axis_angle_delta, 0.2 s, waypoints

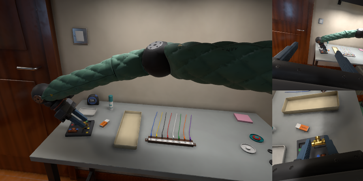R 890 -4 61, -39 -59 -71, -84 55 1, 39. L 647 532 394, 67 -74 -7, -74 -67 -6, 110. Camera 268 198 495, 71 -59 -40, -63 -78 3

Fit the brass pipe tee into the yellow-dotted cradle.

right position: 0.0 0.0 -0.9; rotation: 0.00 -0.39 -0.92 0.2; gripper: 3.0
left position: -0.1 -0.1 0.0; rotation: 0.45 -0.88 -0.11 0.1
